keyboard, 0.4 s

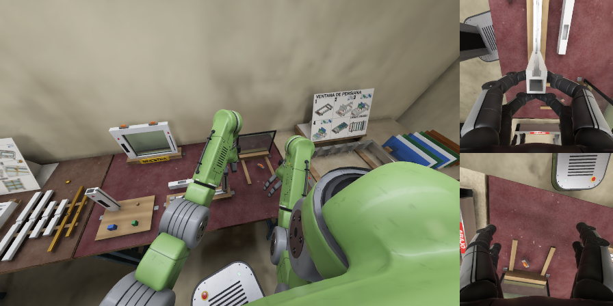R 237 634 361, 0 100 0, -90 0 -43, 126, tips 18 -74 147, 18 74 147, -18 74 147, -18 -74 147. L -7 556 400, 0 100 0, -18 0 98, 20, tips 18 17 146, 18 -18 146, -18 -5 142, -18 5 142. Base. Camera 795, 0 75 66, 100 0 0

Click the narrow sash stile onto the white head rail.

L> a5 f4 q1 x15
